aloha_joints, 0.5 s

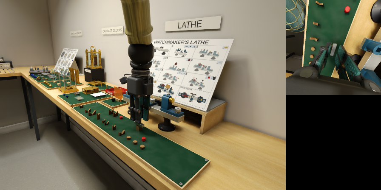R joints 134 6 14 106 -27 -32 124, 721 -148 58, 0 0 -100, 100 -9 0, 24. Torso joints 689. Base. Camera 312 -523 305, 72 63 -29, 67 -74 3
[2.340, 0.106, 0.237, 1.857, -0.473, -0.561, 2.158, 0.21, 0.689, 0.000, 0.000, 0.000]

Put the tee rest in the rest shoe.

[2.314, 0.097, 0.229, 1.854, -0.475, -0.536, 2.152, 0.21, 0.689, 0.000, 0.000, 0.000]
